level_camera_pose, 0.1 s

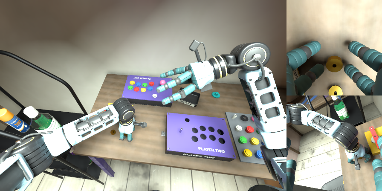R 66 301 283, -89 45 -4, 19 44 88, 112, tips 19 -66 131, 19 66 131, -19 66 131, -19 -66 131. L -74 654 291, 0 100 0, -17 0 -99, 36, tips 19 26 131, 19 -26 131, -19 -22 130, -19 23 130. Base. Head -7 50. Camera 681, 0 77 64, 100 0 0
R517575321411545496519544588112t500500500i500500500m500500500r500500500 L481663323500600500483500401036t500500500i500500500m500500500r500500500 B500500500 E500500

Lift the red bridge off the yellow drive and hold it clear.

R517575321411546496519544588112 L481653324500600500483500401036m500497501r500503501
